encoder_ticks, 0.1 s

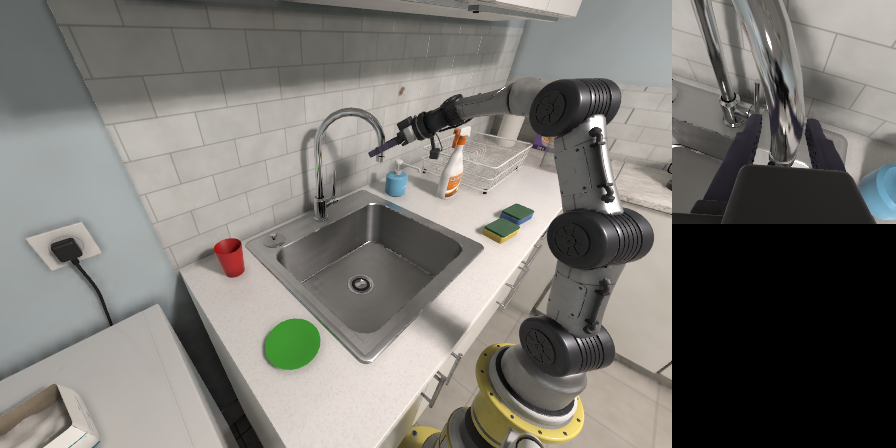R joints 32 15 16 77 58 46 -80, 571 -189 406, 79 22 -57, 27 -96 0, 40. Camera 65 440 685, 61 -56 -57, -67 -74 0
2415,2216,2228,2923,2706,2567,1134,40

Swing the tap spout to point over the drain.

2415,2216,2228,2923,2705,2567,1134,36
